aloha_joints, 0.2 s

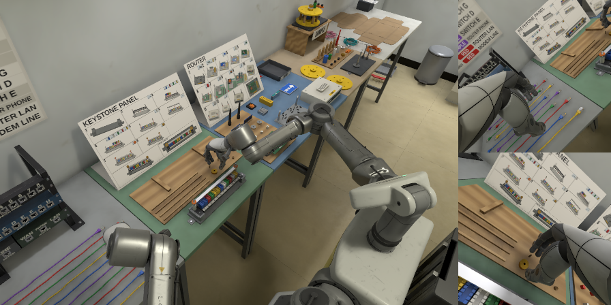R joints 80 50 -72 114 54 -82 83, 681 -95 66, 0 0 -100, 100 0 0, 37, tips 14 24 134, 26 77 136, 7 77 136, -11 44 71. L joints 69 101 -52 126 90 -63 37, 563 397 191, -1 0 -100, -98 20 1, 60, tips 13 -14 134, 26 -92 135, 6 -89 135, -11 -43 71. Torso joints 586. Base. Camera 122 562 995, 43 -57 -71, -77 -64 5
[1.197, 1.763, -0.899, 2.193, 1.568, -1.094, 0.647, 0.58, 0.013, -0.014, 0.134, 0.026, -0.092, 0.135, 0.006, -0.089, 0.135, -0.011, -0.043, 0.071, 1.395, 0.873, -1.262, 1.983, 0.934, -1.424, 1.444, 0.35, 0.014, 0.024, 0.134, 0.026, 0.077, 0.136, 0.007, 0.077, 0.136, -0.011, 0.044, 0.071, 0.586, 0.000, 0.000, 0.000]

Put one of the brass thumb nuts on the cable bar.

[1.198, 1.764, -0.898, 2.192, 1.570, -1.095, 0.646, 0.41, 0.014, -0.023, 0.134, 0.026, -0.081, 0.135, 0.006, -0.080, 0.135, -0.011, -0.043, 0.072, 1.383, 0.862, -1.295, 1.971, 0.896, -1.395, 1.463, 0.35, 0.014, 0.025, 0.134, 0.026, 0.076, 0.135, 0.007, 0.077, 0.136, -0.011, 0.044, 0.071, 0.586, 0.000, 0.000, 0.000]
